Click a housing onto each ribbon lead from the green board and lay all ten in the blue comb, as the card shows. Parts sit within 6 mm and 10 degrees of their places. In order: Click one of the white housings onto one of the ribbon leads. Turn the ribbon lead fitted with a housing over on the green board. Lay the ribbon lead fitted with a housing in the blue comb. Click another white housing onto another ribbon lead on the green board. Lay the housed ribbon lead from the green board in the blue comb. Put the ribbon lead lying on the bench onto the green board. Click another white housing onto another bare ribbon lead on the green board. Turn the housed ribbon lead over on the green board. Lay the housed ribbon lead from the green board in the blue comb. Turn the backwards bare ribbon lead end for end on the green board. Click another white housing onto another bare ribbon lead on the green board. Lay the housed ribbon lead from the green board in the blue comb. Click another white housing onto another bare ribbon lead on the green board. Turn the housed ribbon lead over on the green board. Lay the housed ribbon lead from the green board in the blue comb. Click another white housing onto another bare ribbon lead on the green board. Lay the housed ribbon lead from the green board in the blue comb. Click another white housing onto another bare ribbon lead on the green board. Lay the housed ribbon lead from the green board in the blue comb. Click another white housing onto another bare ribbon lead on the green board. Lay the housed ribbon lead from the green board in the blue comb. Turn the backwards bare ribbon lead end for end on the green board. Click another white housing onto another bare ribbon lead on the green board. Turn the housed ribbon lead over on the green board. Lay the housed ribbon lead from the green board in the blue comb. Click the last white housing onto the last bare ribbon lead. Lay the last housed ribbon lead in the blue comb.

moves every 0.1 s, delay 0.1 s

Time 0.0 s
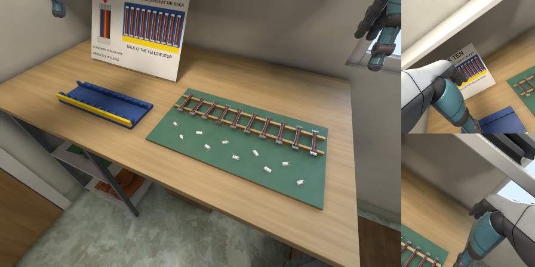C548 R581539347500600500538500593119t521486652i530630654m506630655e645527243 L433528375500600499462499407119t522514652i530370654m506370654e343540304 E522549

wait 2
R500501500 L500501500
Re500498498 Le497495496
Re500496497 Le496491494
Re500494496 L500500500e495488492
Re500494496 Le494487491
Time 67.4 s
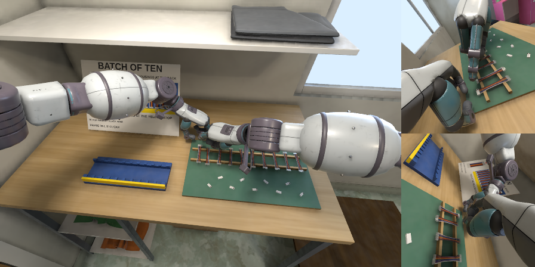C544 R515634372507590543416482551000t544596617i540636650m507549580e636563292 L492649389507599491400507500009t524463633i526420635m508446592e391557321 E500546

L501500498
hold
hold
hold
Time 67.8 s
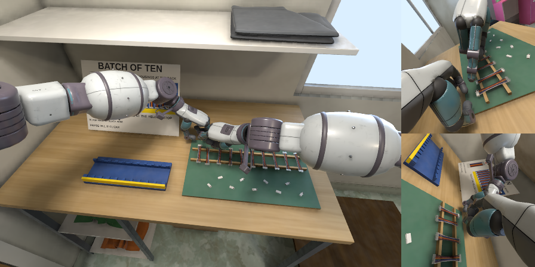C544 R515634372507590543416482551000t544596617i540636650m507549580e636563292 L492649388507599491400506500009t524463633i526420635m508446592e391557321 E500546

R499512496500501500500 L500501500
R498522493 L501501500500501500500
R498527492499501499500 L502502500
R499521495 L502502500
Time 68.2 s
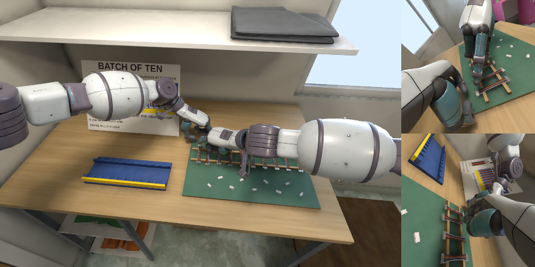C544 R514641370508590542416483552000t544596617i540636650m507549580e635568291 L493649389507599491400507500009t524463633i526420635m508446592e392557321 E500546

R499517497 L501502500
R500511499e498505500 L501502500
R500507499e499502500
R500505500e500501500
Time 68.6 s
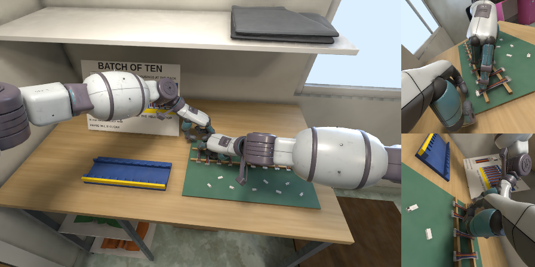C544 R514646370508590542416483552000t544596617i540636650m507549580e634571291 L493649389506599491400507500009t524463633i526420635m508446592e392557322 E500546

R500503501e499501500
R500502502e499501501
R501503502e499501501
R501506501e499502500
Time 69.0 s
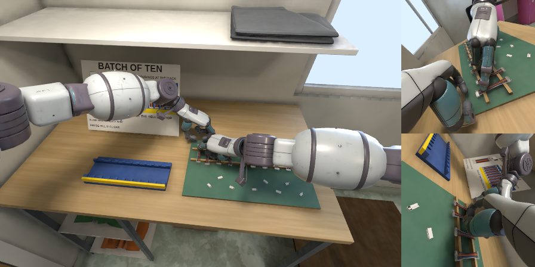C544 R514646370508590542416483552000t544596617i540637649m507549580e634571291 L493649389506599491400506500009t524463633i526420635m508446592e392558322 E500546

R501507501e499503500
R501508500e499503500
R501510500i501498501e498504501
R501511500e498503501
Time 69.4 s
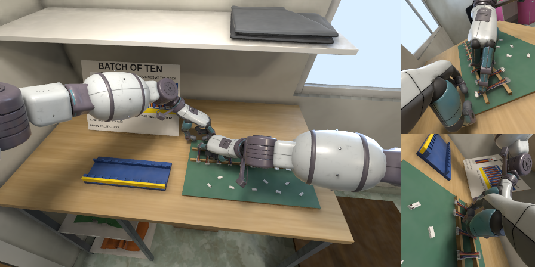C544 R514648370506590543416481552000t544596617i538639648m507549580e634572290 L493649389506599491400506500009t524463633i526420635m508446592e392558322 E500546

R501512500i503496502e497503502
R502513501i504495503e496503503
R501512501i504493503e496501505
Ri505492503e495500506
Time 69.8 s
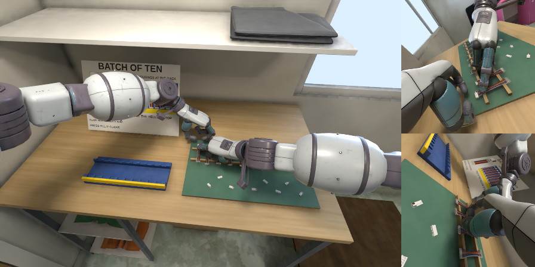C544 R514649370504590544417479551000t544596617i538641648m507549580e635574289 L493649389506599491400506500009t524463633i526420635m508446592e392558322 E500546

Ri505493503 L500501502
Ri506491503
Ri506490504
Ri506488504
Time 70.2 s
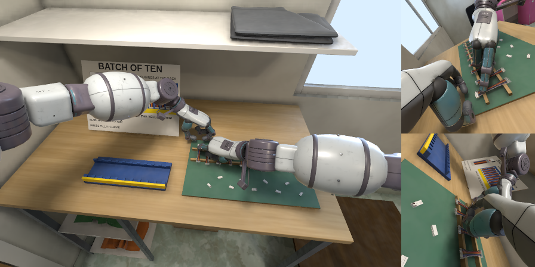C544 R514649370504590544417478551000t544596617i538640648m507549580e635574288 L493650389506599491400506500009t524463633i526420635m508446592e392558322 E500546

L499501503
Ri506489504
Ri506488504
Ri506487504 L500501502
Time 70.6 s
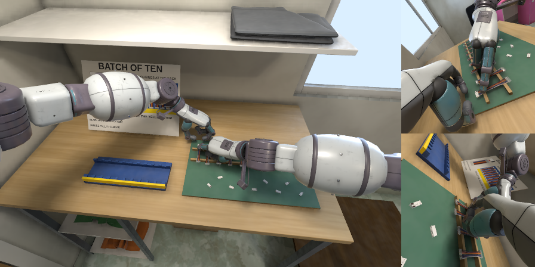C544 R514648371504589545417478551000t544596617i540639649m507549580e635574288 L493650389506599491400506500009t524463633i526420635m508446592e392558322 E500546

hold
Ri505487504
Ri505486504
hold
Ri505486504
Ri505485504
Ri505485505
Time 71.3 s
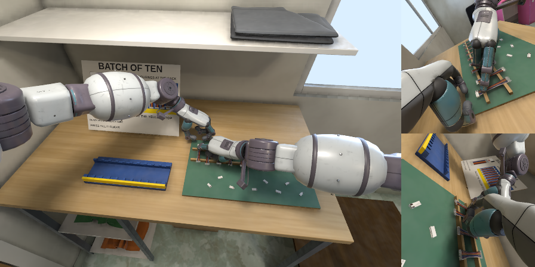C544 R514648371504589545417478552000t544596617i540638649m507549580e635575288 L493650389506599491400506500009t524463633i526420635m508446592e393558322 E500546

hold
Ri505485505
Ri504484505 L500502501499499500500
L501503499498494500500
L502505497497489500500e494494499
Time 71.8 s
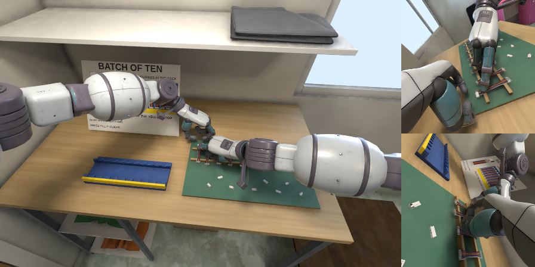C544 R514648371504589545417477552000t544596617i540638649m507549580e635575288 L493650389507599490400506497009t524463633i526420635m508446592e392558322 E500546

Ri504483505 L502505497496487500500e492493498
L502504498497488499500e493494498
L501503499498493499500e495498498
Ri504483505
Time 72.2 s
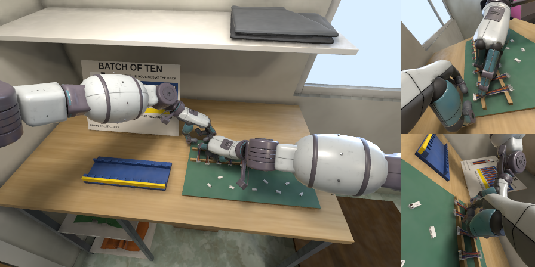C544 R514648371504589545417477552000t544596617i541637649m507549580e635574288 L494651387509599487402506482009t524463633i526420635m508446592e390555321 E500546

hold
Ri504483505
hold
L500502501t500497500i500503500
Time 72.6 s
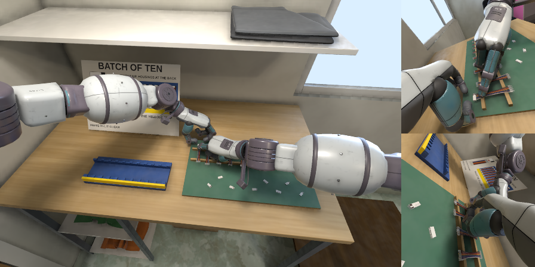C544 R514648371503589545417477552000t544596617i540637649m507549580e635574288 L494651387509599487402507482009t524463633i526420635m508446592e390555321 E500546

R501514500i504482505 L500503501t500496500i500504500
L500504501i500505500
R501515500497500494500i503482505 L501504501500500501500t500497500i500505500
L501504501i500505500
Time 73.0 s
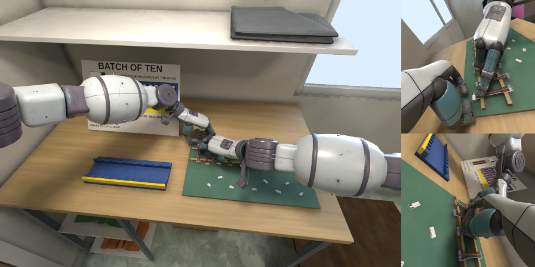C544 R514648371503589545417477551000t544596617i540636650m507549580e635575288 L494652387509599487402506482003t524459633i527425635m508446592e390556321 E500546

R501516500 L501504501t500498500i500505500
L499504500500499500500t500497500i500505500
R501516501 L499503500t500497500i500505500
R501516502 L499502499t500496500i500505500
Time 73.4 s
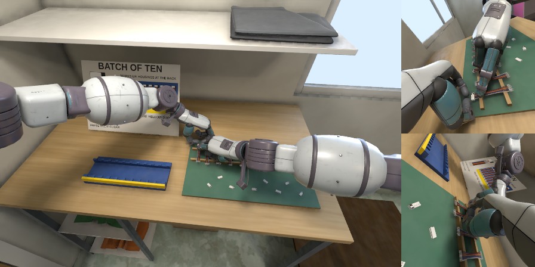C544 R514648371502589545418476551000t544596617i540636650m507549580e635575288 L494653387508599488402506481000t524456633i527431636m508446592e390556321 E500546

R501516503 L501502497t500496500i500504500
R501516504 L500503496t500496500
R501516505 L500503496t501496500i500501500
Ri504485504 L500504497t502496500
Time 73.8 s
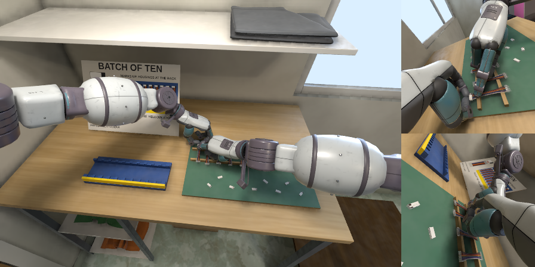C544 R513648372501589545417475550000t544596617i541634650m507549580e635575288 L494653386508599488402506481000t522452633i527433636m508446592e388556321 E500546

R502517504 L501504496t503499499i501503498
R502517504 Lt503497498i501506497m501500497
Ri503487504 Lt503495497i502509495m501500496
Ri502488504 Lm500500496
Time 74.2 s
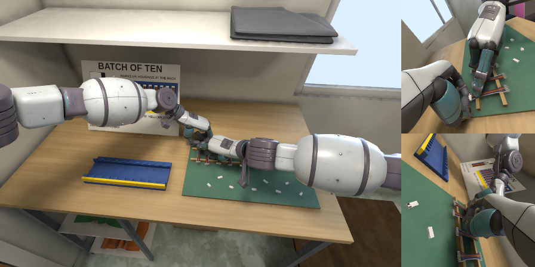C544 R513648372500589545417475550000t544596617i542633650m507549580e635575288 L494653385508599488402506480000t522450632i528435636m509445590e388556321 E500546

Lm500500496
Ri502489504 Lm500500496
R502517504i501489503 Lm500500496
R502517505 Lm500500496
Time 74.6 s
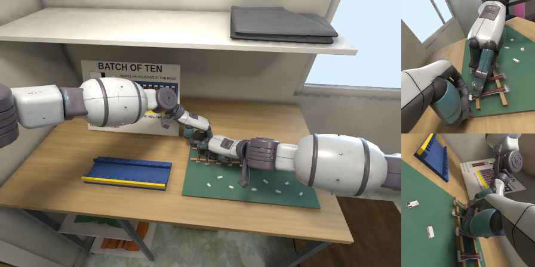C544 R513648372500589545417475550000t544596617i541634651m507549580e635575288 L494653385508599488402506480000t522450632i528435635m509445585e388556321 E500546

R502517506i501490503 Lm500500496
Lm500500496
Ri501491503
Ri500491503 L501504497m500499498
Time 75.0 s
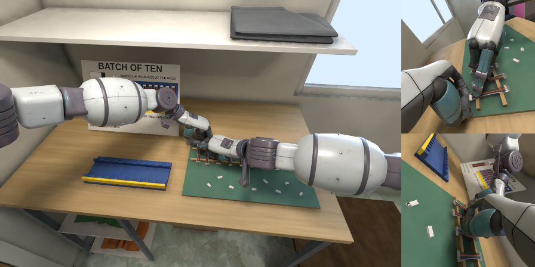C544 R513648372500589545416475549000t544596617i541634650m507549580e635575288 L494653385508599488402506480000t522450632i528435635m509445580e388556321 E500546

Ri500491503
R501517504i500492503 L500503497i501506497
R501517500 L500502501t503500499i500501498m500501503
R501516498i500493503 L500501505t502508502i498492500m500500507
R501516499 L501499507t502513502i498486500m500501512
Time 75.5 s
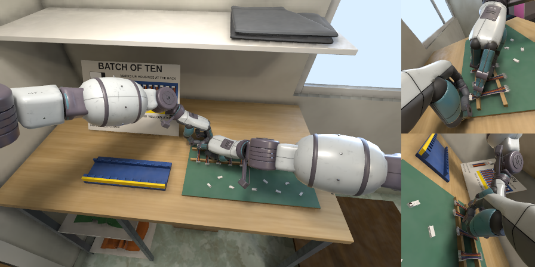C544 R513648371501589545417476550000t544596617i539636650m507549580e635575288 L494653386508599487402506481000t523452632i528433635m509445582e389556321 E500546

L500498507498502500500t501512502m500503507e508497504
Ri504490503 L500500505488510500500t501510500m500501505e527505511
L500503502478517500500t500503500m500499503e549519518
R501515502 L502505498478517499500
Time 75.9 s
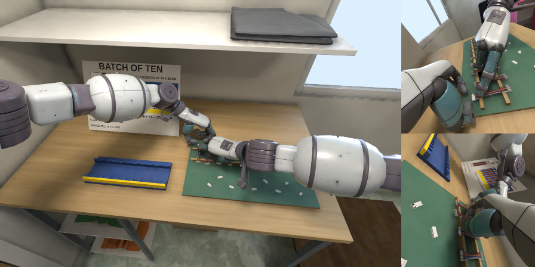C544 R514649371502589545417476551000t544596617i538637649m507549580e635576289 L494652386506596472400504492010t524465633i526421635m509446591e399559325 E500546

Ri505489504 L502503495487509500500t500498500
Ri506488504 L500501494
L498500494
Ri505487504 L498502496
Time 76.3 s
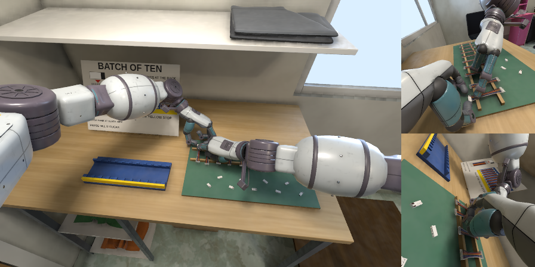C544 R514648371502589545417476551000t544596617i539638649m507549580e635576288 L494652383504592462400504500009t524463633i526421635m509445593e404562326 E500546

hold
Ri506487504
hold
hold
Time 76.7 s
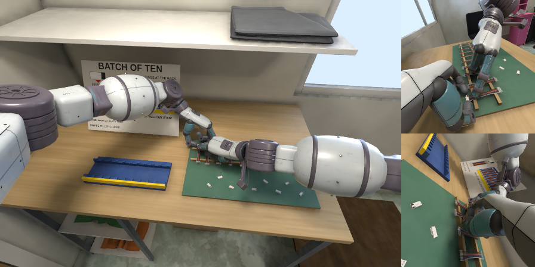C544 R514648371502589545417476551000t544596617i540637649m507549580e635576288 L494652382504592461400504500009t524463633i526421635m509445593e403562326 E500546

Ri505486504
hold
L500503502
Ri506486505
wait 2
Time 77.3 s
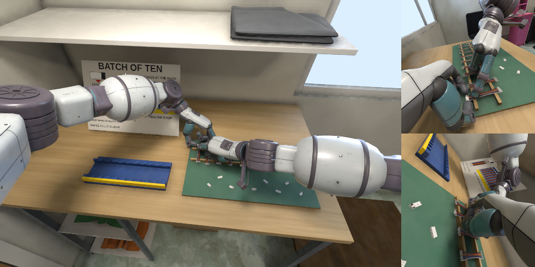C544 R514648371502589545417476551000t544596617i540637649m507549580e635576288 L494652382504592461400504500009t524463633i526421635m509445593e404562326 E500546

Ri505485504 L500502503501501499500t500501500i500503500
L500502503502501499500i500505500
L500502503501501499500
Li501505500
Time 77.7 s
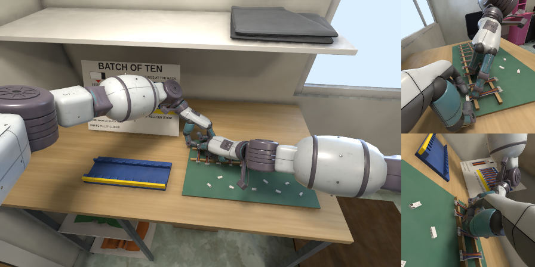C544 R514648371502589545418476551000t544596617i540637649m507549580e635576288 L494652383504593463400505501008t524464633i526424635m509445593e403562326 E500546

Li501505500
Li501505500
Ri505485505 Lt500498499i500501499
Lt500496498i500501498m500500498
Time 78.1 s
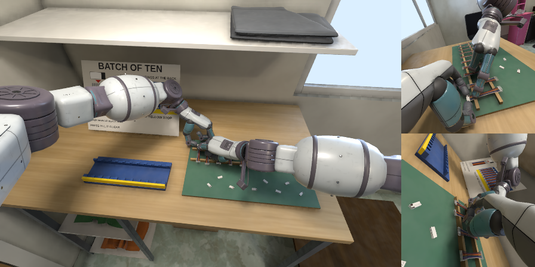C544 R514648371502589545418476551000t544596617i540637649m507549580e635576288 L495652383504593463400505501007t524464633i527429636m509445593e403562326 E500546

L499502503t500494498i500503497m500501496
Li501504498
Ri505484505 L500502503t501494499i501505498m500500496
Lm500500496
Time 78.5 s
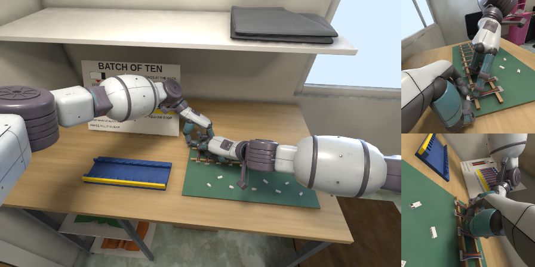C544 R514648371502589545418476551000t544596617i540637650m507549580e635576288 L494652383504593463400505501004t524461632i527429634m509446589e404563326 E500546

Lm500500496
Lm500500496
Ri506485504 Lm500500496
L500502504
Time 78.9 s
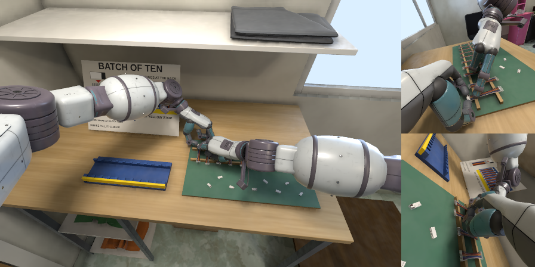C544 R514648371502589545418476551000t544596617i540636650m507549580e635576288 L494652383504593463400505501003t524461633i527429634m509446584e404563326 E500546

L500502507m500500496
R499513502i505484504 L500503508e506498502
R498510503 L500502507501499500500t500497499i500503499m500499498
R496506504e489489518 L500499506507497500500i500503499m500499500
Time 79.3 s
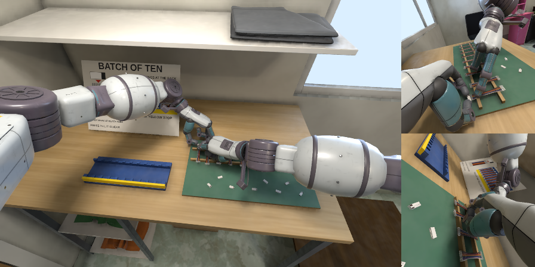C544 R513648371502589545418476551000t544596617i541635650m507549580e635575288 L494652385504593463400505501001t524459633i528431634m509446580e405562327 E500546

R495502504i504487503 L499496504513494500500t500497499i500502500m500499500
R493497505 L497492502516492500500i500503500
R494491505 L497493501515492499500t500497499i500503499
R504475502i503496501 L499495501510495499500t500499502i500500502m500501514
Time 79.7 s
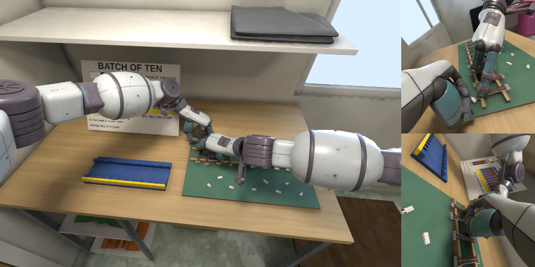C544 R511645372505590544417479552000t544596617i544625652m507549580e633572292 L494650386506598480400505493000t525456631i528434634m509445579e394556323 E500546

R513461499499499497500i499499501e512468500 Lt500497502i500501502
R512469498i496510498e511474498 Lt500497502
Ri495512497 Lt500495500
Ri497511497 Lt500495500
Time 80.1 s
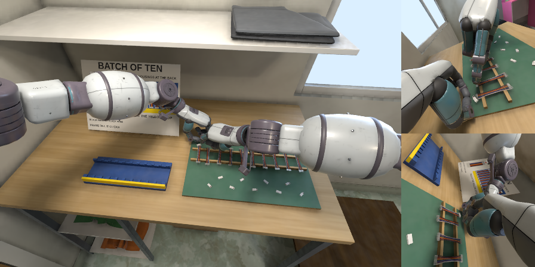C544 R515634372507590543416482551000t544596617i543628652m507549580e636564292 L494649387507599486401506491000t525453633i528435636m509446593e391555322 E500546

Lt500499499i500502499m500500499
Lt500499499m500500497
Lm500501496
Lt500498499m500500496
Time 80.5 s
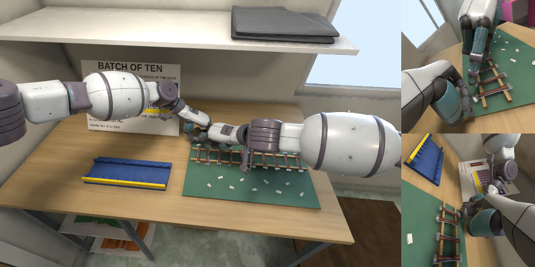C544 R515634372507590543416483551000t544596617i541636650m507549580e636563292 L494649387507599486401506491000t524452633i528435636m509446591e392555322 E500546

R504500497 L500498500t500499499i500501499m500500498
R512500493 L500495502t500504500i499495500m500500501
R519500489 L500494502500499500500t500509500i499488500m500500503
R521501487 L500495500501498500500t500510501i498487500
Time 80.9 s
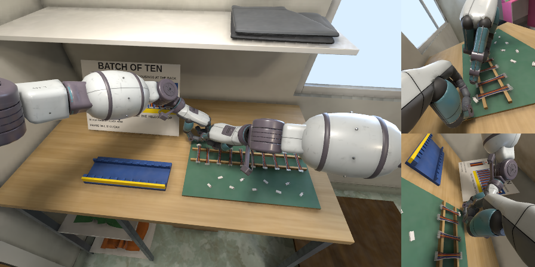C544 R518634370508590543416483551000t544596617i541636650m507549580e639563288 L494648387507599486401506491000t524454633i527432635m509446590e392554322 E500546

R517501490 L500497497501496500500t500507500i499491500m500500503
L499498495502493500500
L497500494502490500500
L497502493503489500500t500501500
